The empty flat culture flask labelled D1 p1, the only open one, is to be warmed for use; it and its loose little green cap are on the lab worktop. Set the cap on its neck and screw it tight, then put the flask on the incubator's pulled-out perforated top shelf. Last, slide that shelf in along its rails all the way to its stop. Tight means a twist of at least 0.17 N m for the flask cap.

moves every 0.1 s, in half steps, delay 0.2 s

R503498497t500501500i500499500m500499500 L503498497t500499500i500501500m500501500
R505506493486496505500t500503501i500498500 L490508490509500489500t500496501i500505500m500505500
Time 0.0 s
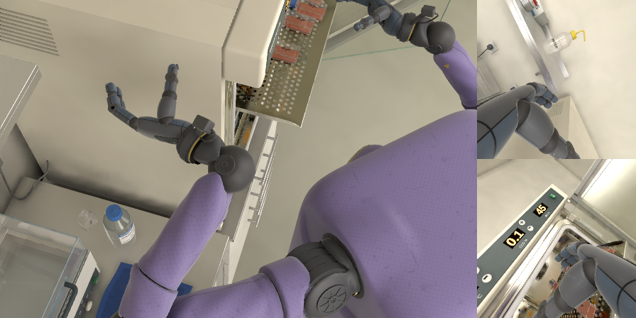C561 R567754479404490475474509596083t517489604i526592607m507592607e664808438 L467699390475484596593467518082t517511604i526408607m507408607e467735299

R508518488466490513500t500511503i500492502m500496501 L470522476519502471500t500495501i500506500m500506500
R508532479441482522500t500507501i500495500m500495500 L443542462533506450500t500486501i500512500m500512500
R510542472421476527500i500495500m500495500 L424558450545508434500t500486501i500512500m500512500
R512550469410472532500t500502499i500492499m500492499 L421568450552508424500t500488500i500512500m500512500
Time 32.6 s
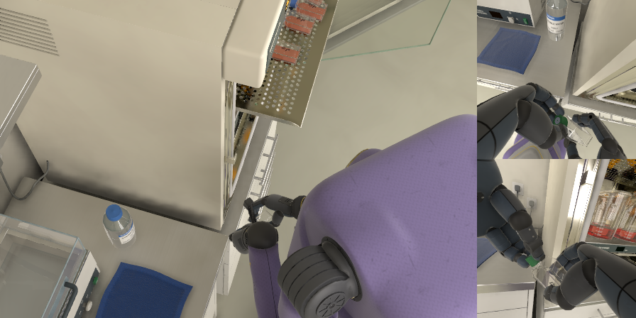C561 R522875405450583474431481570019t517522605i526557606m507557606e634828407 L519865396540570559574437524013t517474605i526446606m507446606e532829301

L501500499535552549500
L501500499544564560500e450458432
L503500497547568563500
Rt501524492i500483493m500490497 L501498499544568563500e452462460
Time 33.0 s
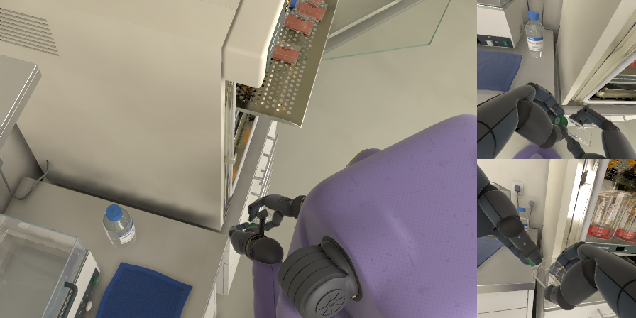C561 R522875405450583474431481570019t517522605i526557606m507557606e634828407 L518865396539569561592465482013t517474605i526446606m507446606e525822289

L503498500543566561500
L503500500543564558500
L504500499542562557500
L506500497540562555500
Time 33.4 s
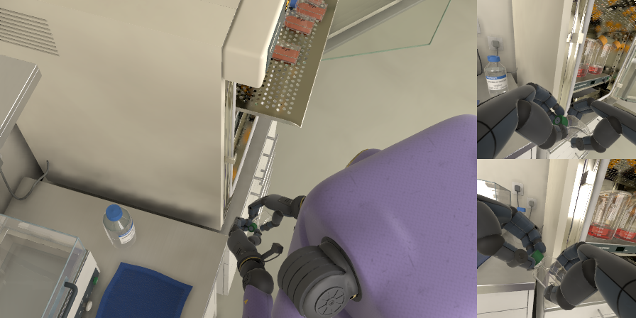C561 R522875405450583474431481570019t517522605i526557607m507557607e634828407 L518866396539566564579512440013t517474605i526446606m507446606e519817283

L504500499540562555500e498518527
L501498501544564560500
L500498503547568563500
L501498501542562557500
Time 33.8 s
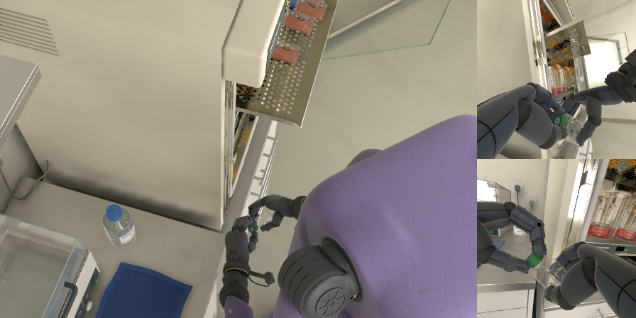C561 R522875405450583474431481570019t516522605i526557607m507557607e634828407 L518866395541563566524562425013t517474605i526446606m507446606e519820287

L501496501532550544500
L504496502520530525500
L504496502508512509500
hold
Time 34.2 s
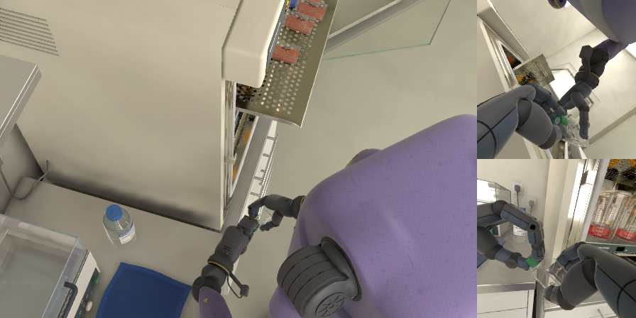C561 R522875405450583474431481570019t516522605i526557607m507557607e634828407 L518866396545561565476579443013t517474605i526446606m507446606e511822296

hold
L503498500t501482494i500513494m500508497
Lt500493498i500505498m500503499
Lt500501500i500499500m500499500
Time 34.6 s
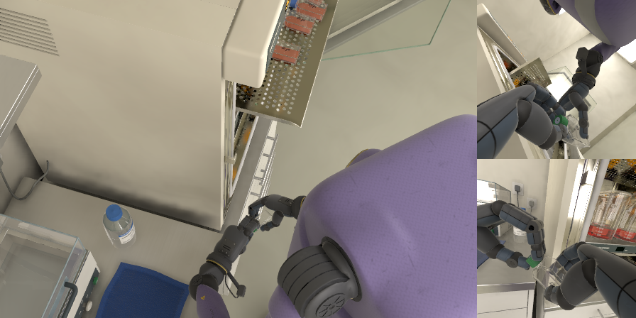C561 R522875405450583474431481570019t516522605i526557607m507557607e634828407 L518866395545561565475579444013t517474605i526446606m507446606e511822297

Lt500503500i500497500m500497500
Lt500504500i500495500m500495500
Lt500505500i500494500m500494500
R503498500
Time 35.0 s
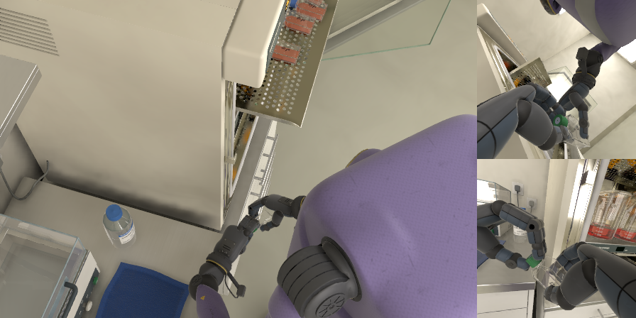C561 R522875405450583474431481570019t516522605i526557607m507557607e634828407 L518866396545561565475579444018t517477605i526443606m507443606e511822297

Li500498500m500498500
L503496500499498499500t500505500i500496500m500496500
L503496500488484487500t500505500i500495500m500495500
L506496500474468469500
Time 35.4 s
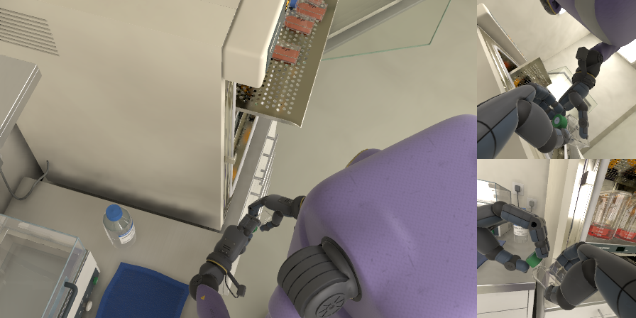C561 R522875404450583474431481570019t516522605i526557607m507557607e634828407 L518866396545561565475579444027t517481605i526438606m507438606e511822297

L506498500462452453500
L504496502453440443500
L503496503450436440500
Rt503524492 L501496504451436439500
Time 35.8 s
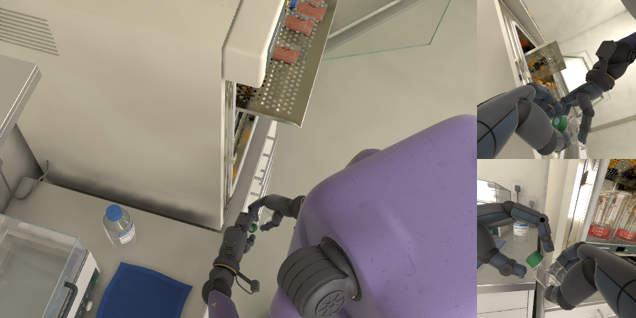C561 R522875405450583474431481570019t516522605i526557607m507557607e634828407 L518866396544564563520561424036t517486605i526433606m507433606e516820288

L500498503453434437500
L499500499456432437500
L499500499454428436500
L500500497450428434500
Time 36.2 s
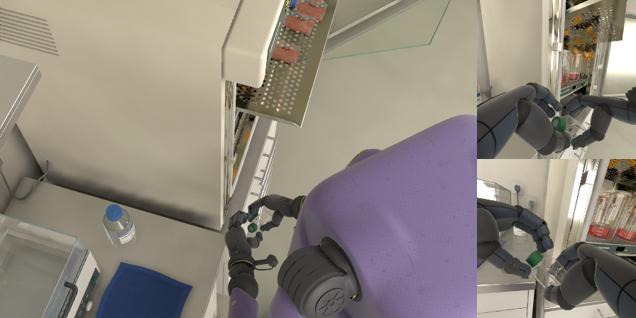C561 R522875405450583474431481570019t517522605i526557607m507557607e634828407 L518866397545565562574511434037t517486605i526433606m507433606e512815285

L504500496450428434500t500497500i500502500m500501500
L504500496452428433500t501489499i500507499m500504500e535538544
L504500496454434439500t500496500i500502500m500501500
L502500496462446450500t501488498i500508498m500504499
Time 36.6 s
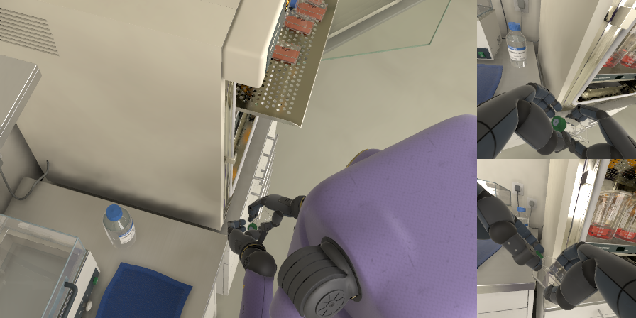C561 R522875405450583474431481570019t517522605i526557607m507557607e634828407 L518866396544565562587453487032t517483605i526435606m507435606e517821291

L502500496474466466500t500499501i500504500m500504500
L503500497488486487500t500499501
L501498499497496497500t499505501i500503501m500503501
Li500504500m500504500
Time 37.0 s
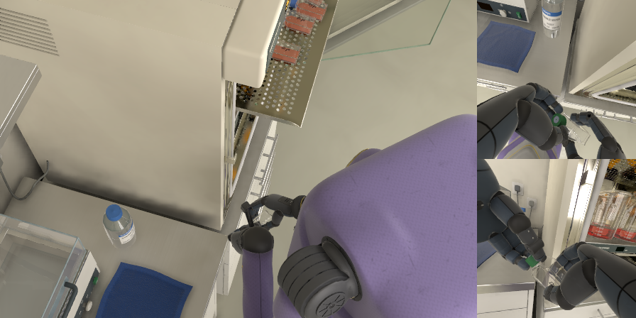C561 R522875405450583474431481570019t517522605i526557607m507557607e634828407 L519866396545565561571433521021t517477605i526440606m507440606e522826299

Lt500503500i500504500m500504500
Li500505500m500505500
Li500504500m500504500
Li500504500m500504500
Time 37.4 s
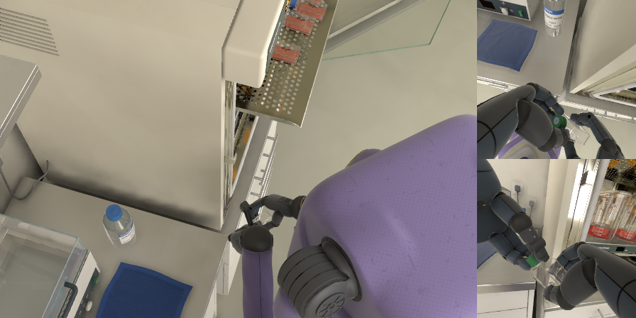C561 R522875405450583474431481570019t517522605i526556607m507557607e634828407 L518866396544565561571432521021t517481605i526444606m507444606e522826299

L503498497i500505500m500505500
Lt500495499i500502499m500501499
Lt501486497i500507497m500503498
Lt502479494i500511494m500505497
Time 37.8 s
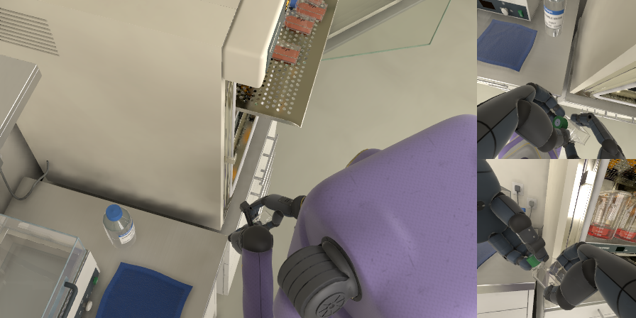C561 R522875405450583473431481570019t517522605i526556607m507556607e634828407 L518866396544565561571432521017t517481605i526448607m507448607e522826298

L503498500507510510500t502479494i500514494m500507497
L503498500517526525500t501484496i500512495
L501496499529546544500e466470458
L500496500540562558500
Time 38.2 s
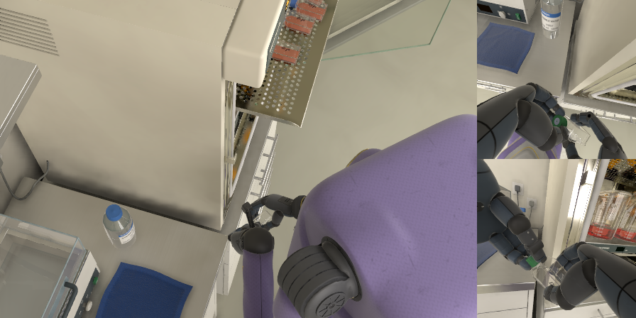C561 R522875405450583474431481570019t517522605i526556607m507556607e634828407 L518866396544565561578438510014t517477605i526448606m507448606e520825296

L501496501547570565500
L501496501548572567500t501482494i500513494m500507497
L504496502548572567500t502479493i500514493m500508497
L504494502549572564500t501484496i500511495m500506498
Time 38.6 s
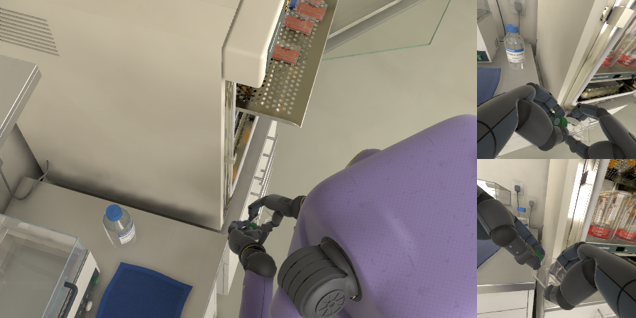C561 R522875405450583474431481570019t517522605i526556607m507557607e634828407 L518866396544566561588484455014t517478605i526448606m507448606e512817286

L506494500549572564500t501483495i500512495m500507498
L507496499549570564500t501484496m500506498
L507498499546568564500t501481494i500514494m500508497
L507496499546570564500t502478493i500515493
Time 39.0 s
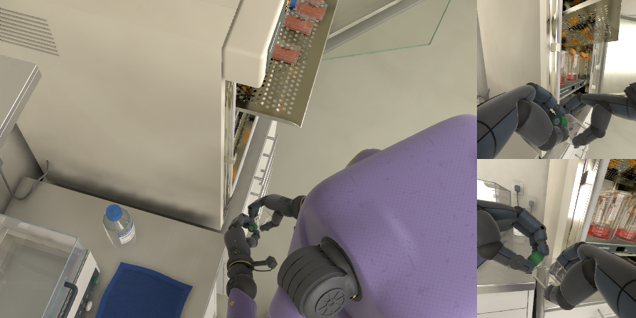C561 R522875405450583474431481570019t517522605i526556607m507556607e634828407 L518866397544566561547541422013t517477605i526448606m507448606e514817286

L506496500546568561500t501483495i500512494m500507497e481518547
L506496500539558551500t501484496i500511495m500506498
L504496499528542536500t501483495i500512494m500507497
L506496497515522519500
